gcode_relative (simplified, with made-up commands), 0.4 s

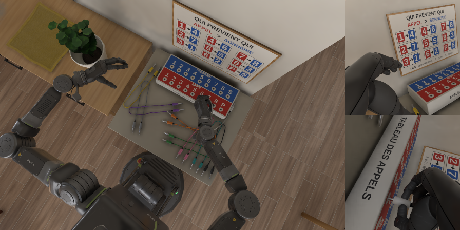R 637 74 85, 87 -8 -48, 10 99 1, 1, tips 16 35 105, 18 58 107, 6 46 62, -10 44 56, -22 42 51. L 423 443 227, 46 -54 -71, -83 2 -56, 96, tips 15 12 123, 21 -106 124, 4 -106 125, -13 -107 122, -28 -104 102. Base. Camera 339 71 1050, 12 10 -99, 64 -77 0

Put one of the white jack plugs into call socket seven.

T1 G91 G1 X0.0 Y-1.2 Z-7.3 A0.0 B0.0 C0.0 S0.1
T1 M100 (thumb) -0.5 3.4 -2.5
T1 M100 (index) 1.0 -2.8 -3.1
T2 G91 G1 X0.5 Y0.1 Z-0.2
